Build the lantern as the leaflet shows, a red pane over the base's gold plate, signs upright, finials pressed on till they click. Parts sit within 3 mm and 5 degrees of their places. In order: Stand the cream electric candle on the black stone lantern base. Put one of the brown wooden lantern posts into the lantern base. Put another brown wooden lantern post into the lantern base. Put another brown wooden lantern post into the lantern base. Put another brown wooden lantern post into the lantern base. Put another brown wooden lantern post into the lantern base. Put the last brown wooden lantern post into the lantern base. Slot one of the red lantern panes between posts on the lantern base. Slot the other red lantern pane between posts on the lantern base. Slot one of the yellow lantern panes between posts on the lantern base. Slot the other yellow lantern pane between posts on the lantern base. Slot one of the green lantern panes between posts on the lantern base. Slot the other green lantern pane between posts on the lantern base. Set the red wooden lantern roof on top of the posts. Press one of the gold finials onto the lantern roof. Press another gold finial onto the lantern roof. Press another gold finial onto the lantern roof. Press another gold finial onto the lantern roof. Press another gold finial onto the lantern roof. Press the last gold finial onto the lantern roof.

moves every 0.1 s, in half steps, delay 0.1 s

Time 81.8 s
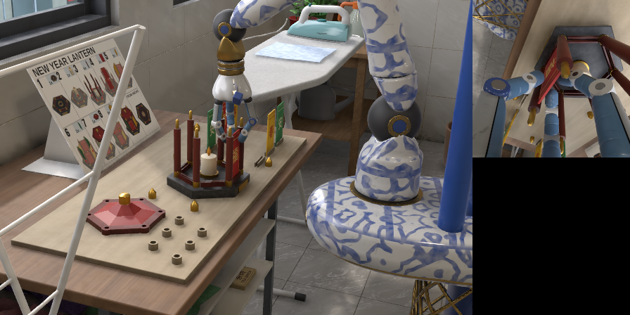C521 R500631628506600501407505537020t500481647i516509647m485509647e565528606

hold
hold
hold
R500496500
R500478500t500498500i502501500m498501500
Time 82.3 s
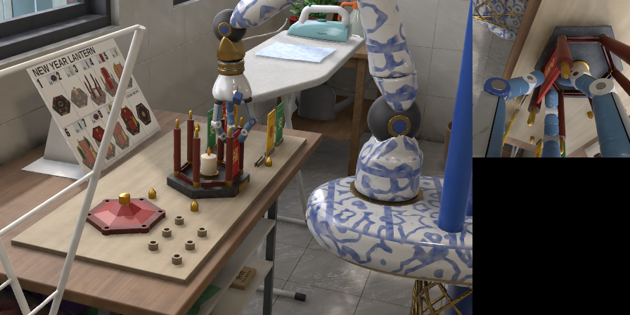C521 R500631628506600501407505537020t500482647i516509647m485509647e565528606

R501456504
R499436518t500499500
R496430536
R495444567500498500500
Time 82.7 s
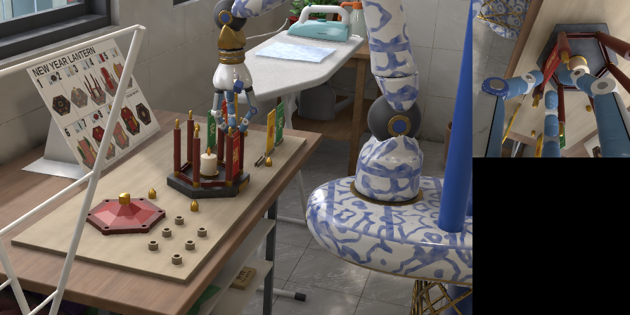C521 R500621630505600501407505537024t500480647i517510647m483510647e569527606

R492466591499498502500
R491486605499498502500
R488500607
R488508607501498502500e446518525
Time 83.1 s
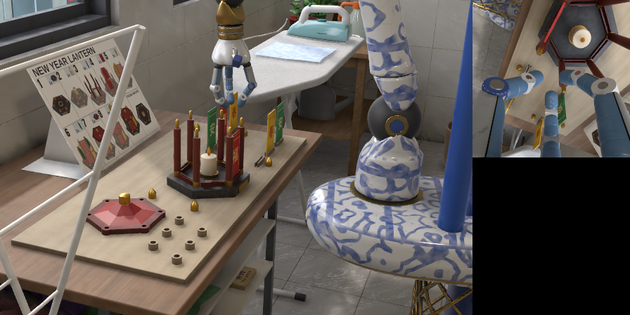C521 R498614649504600500407504535024t500480647i517510647m483510647e562529611

R490514607
R490518607501498504500
R491520605
R489522605
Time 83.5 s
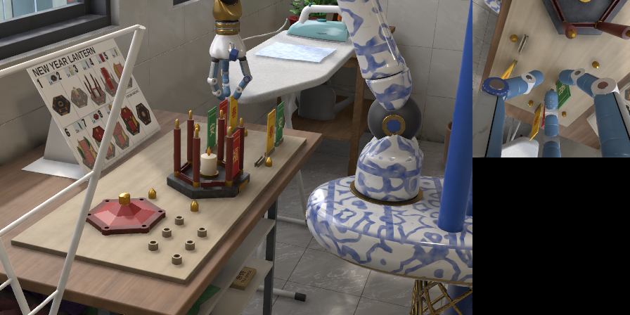C521 R496617669503600500406503534024t500480647i517510647m483510647e553532616

R489524605501498502500
R491524605501498504500
R491524603
R491528597503500505500
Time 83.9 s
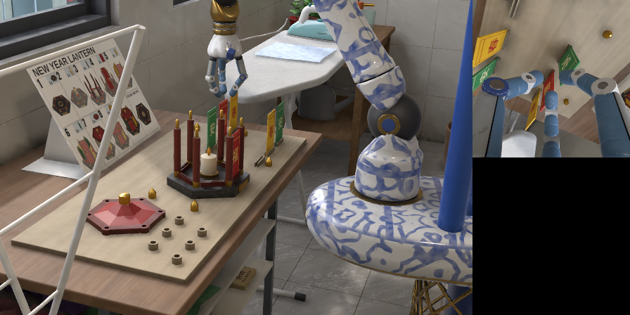C521 R494622693502600500406502533024t500480647i517510647m483510647e541544632

R492530585
R495524559
R498520532
R497512512
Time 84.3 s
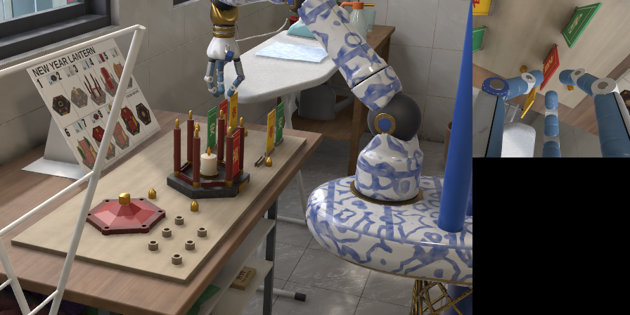C521 R493627709501600501406501533024t500480647i517510647m483510647e538552642

hold
hold
hold
hold
R500508500
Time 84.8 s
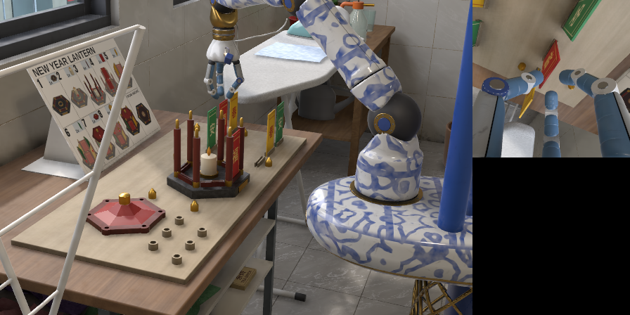C521 R492628709501600501406500533024t500480647i517510647m483510647e538552642

R500518500500502500500t500503500i497498500m503498500
R500528500500504500500t500505500i495497500m505497500
R502530501t500505500i495497500
R502524501t500505500i495497500m505497500
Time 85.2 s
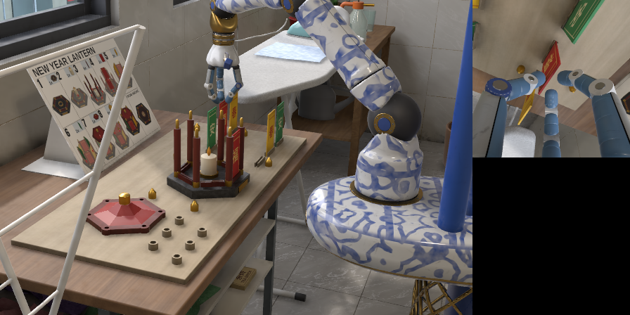C521 R493633709501600501406500535015t500485647i514508647m487508647e537553643

R502516501t500505500i495497500m505497500
R500508500t500505500i495497500m505497500
Rt500505500i494497500m505497500
Rt500500499i494497499m501499499
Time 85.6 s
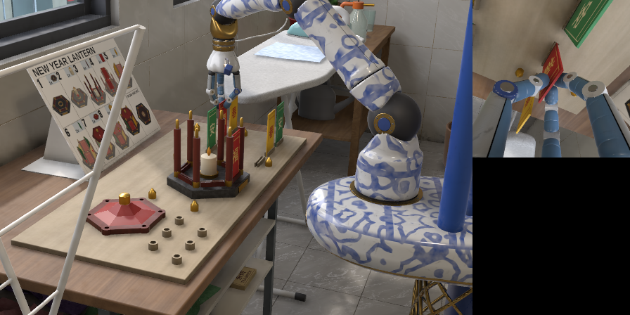C521 R493636709501600501406500535005t500489647i509506648m491506648e536553643

Rt500503498i496497497m504497497
Rt500507496i494495495m508495495
Rt500509496i494495495m509494495
Rt500508497i492495495
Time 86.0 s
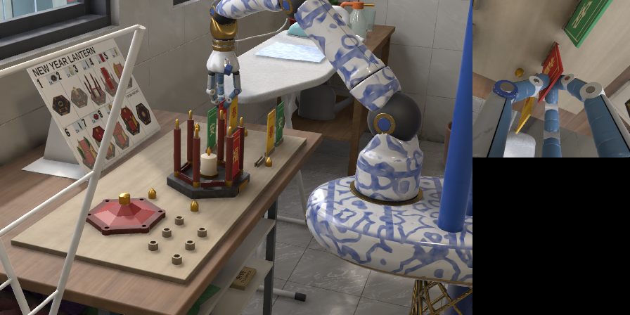C521 R493636709501600501406500535002t500490647i506505647m493505646e536553643

Rt500507497
R500496500
R500476500
R503450497
R516428488
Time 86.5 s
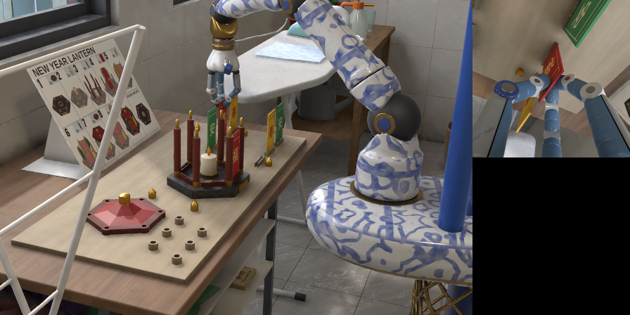C521 R493634709501600501406500535001t500490647i506505646m493505646e537553643

R526416474
R523412452498500499500
R512412433
R496422416
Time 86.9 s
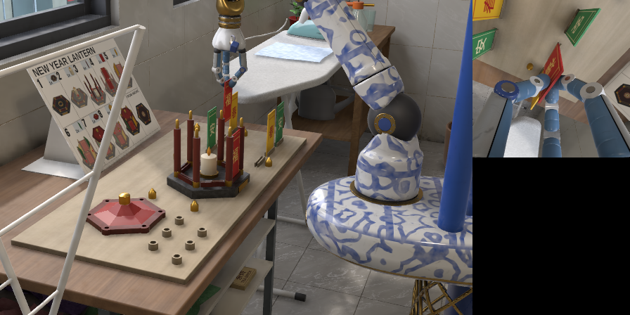C521 R497615702500600501406500535001t500490647i506505646m493505646e545542634

R484432407
R472446402497498497500
R467454400
R458460395497500497500
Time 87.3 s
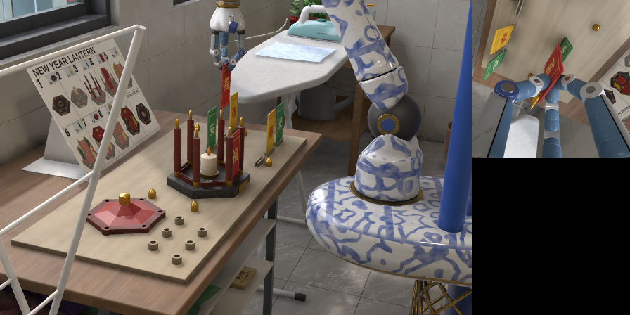C521 R494603686500600501406500535001t500490647i506505646m493505646e549537625

R458466395
R456470395
R456470395
R455472397499500498500e491500464
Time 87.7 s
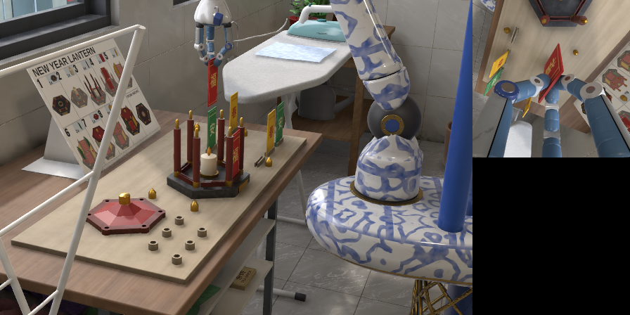C521 R484595661501600500406501535001t500490647i506505646m493505646e551533615

R457478399
R463504414
R470536434496500499500
R481574462
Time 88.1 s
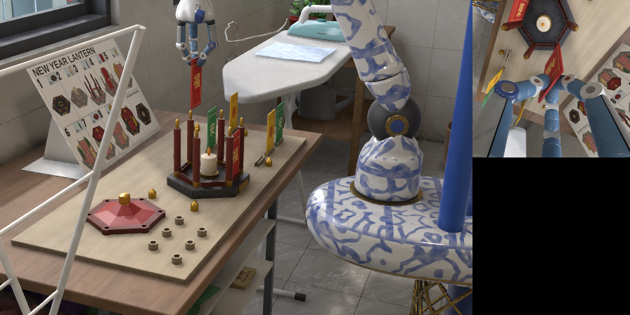C521 R476593642502600500406502535001t500490647i506505646m493505646e549534609

R492600485
R499608498
R500600500i493494495
R500572500
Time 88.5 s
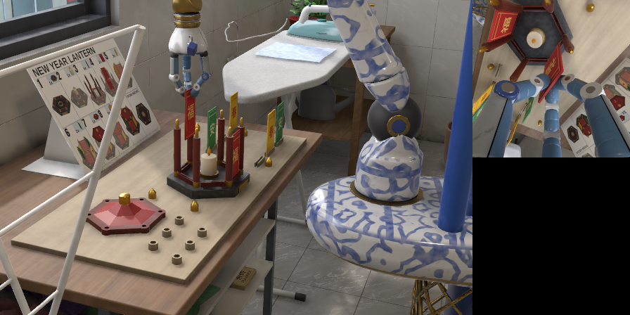C521 R474613638503600498406503535001t500490647i506505646m494505646e546535608

R500544500
R500518500
hold
R502500501498498499500
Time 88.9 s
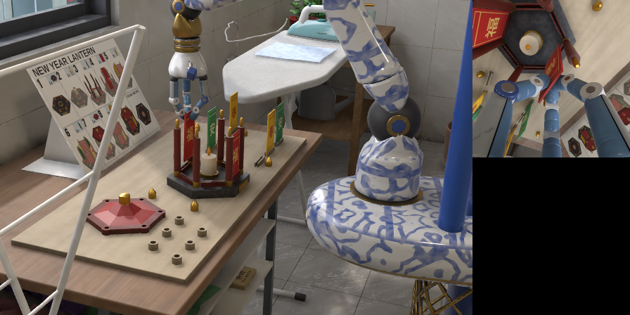C521 R474622638503600498406503535001t500490647i506505646m494505646e544536608

hold
R500498500500500500500
R500498500
hold
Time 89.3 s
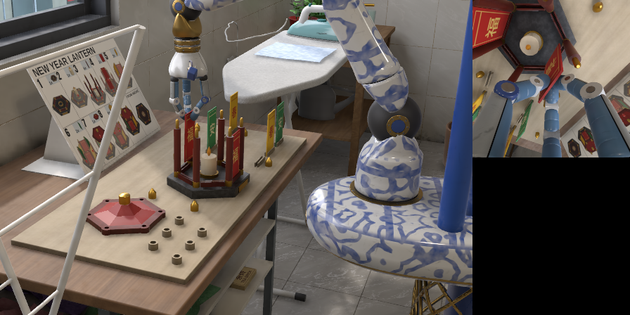C521 R474622638503600498406503534001t500490647i506505646m494505646e544536609

R499500502
R496502501
R493506502502500499500
R493508504
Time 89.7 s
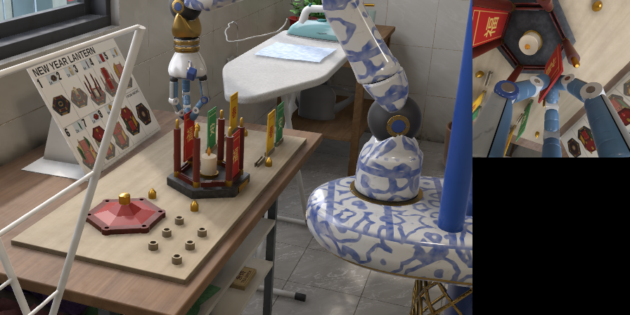C521 R473622638503600498406503534001t500490647i506505646m494505646e543536609

R491506504
R491506504502502501500
R491506502
R493506502502500499500
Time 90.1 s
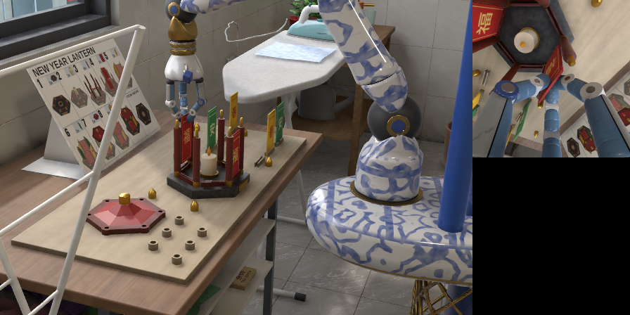C521 R472624639503600500406503535001t500490647i506505646m494505646e542537609

R493506504502500499500
R495510503
R498510499
R500510500
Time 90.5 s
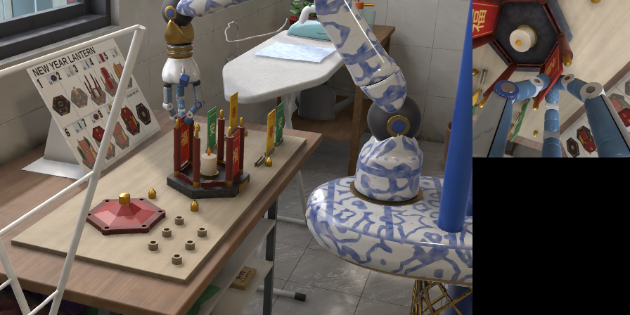C521 R470626640504600501406504535001t500490647i506505646m494505646e540539609

R500512500
R500512500
R500510500
R500510500
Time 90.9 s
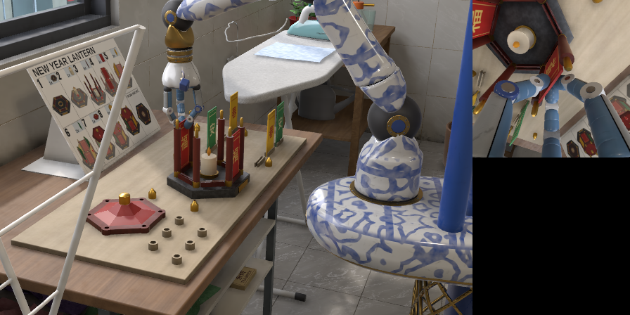C521 R470628640504600501406503535001t500490647i506505646m494505646e539539609

R499512502
R498512501
R498510499
hold
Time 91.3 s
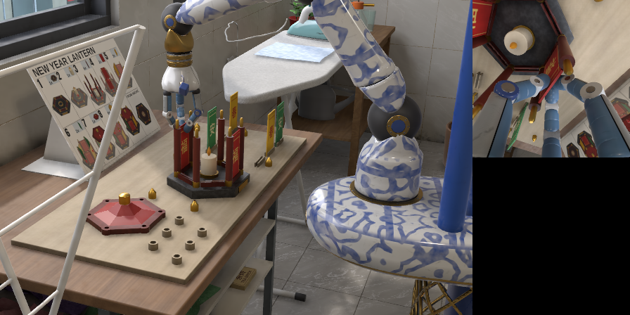C521 R470630640504600501406504535001t500490647i506505646m494505646e538540609

hold
R500502500
hold
Rt500505498i495496497m506496497
Rt500502499i498499499m502499499
Rt500499500i501500500m499500500
Rt500499500i501500500m499500500
Rt500498500i502501500m498501500
Rt500498500i502501500m498501500
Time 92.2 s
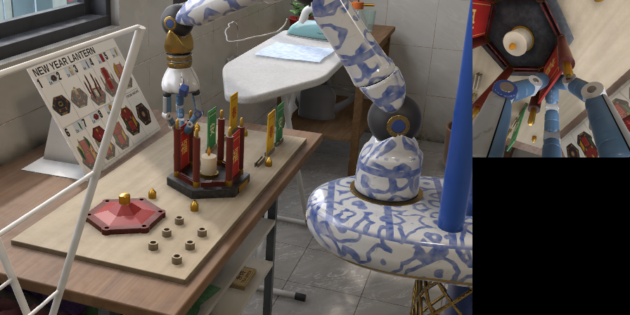C521 R470631640504600501406503535006t500487647i508506647m492506646e538540609

Rt500494500i506503500m494503500
Ri507503500m493503500
hold
hold
hold
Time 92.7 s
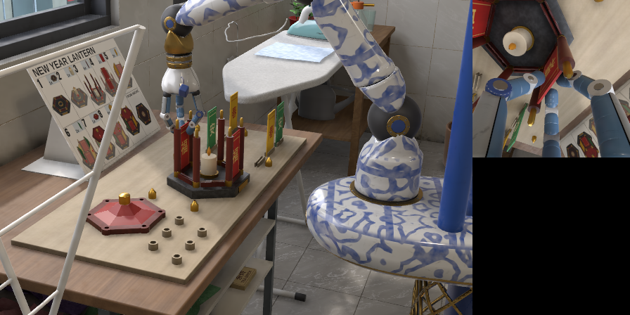C521 R470631640504600501406503535018t500482647i514508646m486508646e538540609

hold
hold
R502476501t500498499i502501500m498501500
R503450503
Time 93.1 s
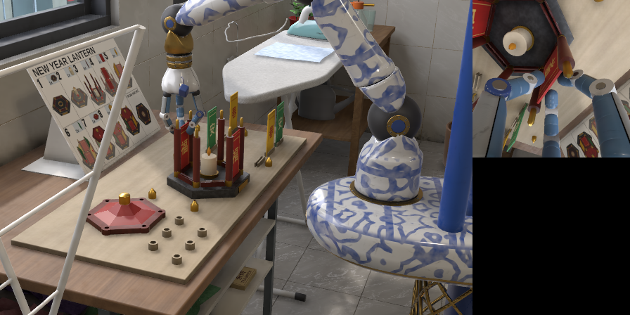C521 R470630640504600501406504535020t500482647i515509647m485509647e539540609

R515426512i502501500
R530420527
R552436545499500502500
R570462562
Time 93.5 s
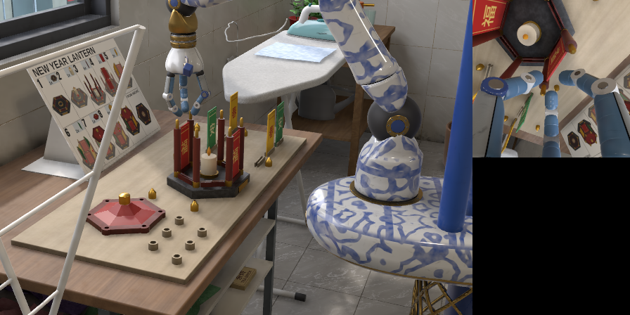C521 R474615644503600501406503535024t500480646i517510647m483510647e547535610

R580486571500500500500
R582504572500500500500
R582516572
R582522574502500501500
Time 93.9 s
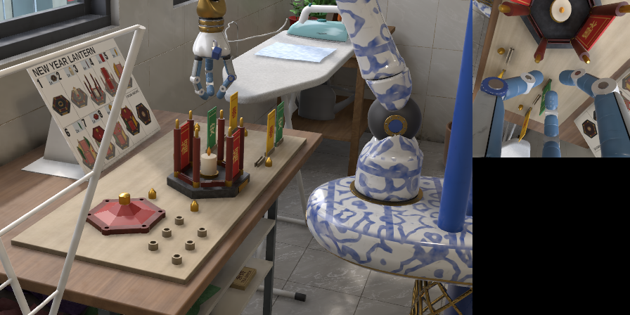C521 R491614658502600500406502535024t500480646i517510647m483510647e556531613

R582526574502498501500
R580528571
R581528569499500502500
R579530569
